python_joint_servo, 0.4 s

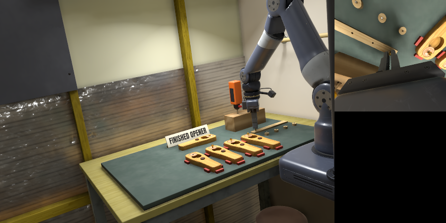R joints 3 35 99 0 46 -49, 468 -22 51, 0 0 -100, -72 70 0, 8. Torso joints 519. Base. Camera -534 847 437, 89 -41 -20, -44 -88 -15
arm.servo_j([0.055, 0.616, 1.720, -0.002, 0.806, -0.854])
arm.gripper.move(0.008)
torso.move(0.519)
base.move(0.000, 0.000, 0.000)

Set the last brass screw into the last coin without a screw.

arm.servo_j([-0.068, 0.520, 1.722, -0.002, 0.899, -0.731])
arm.gripper.move(0.005)
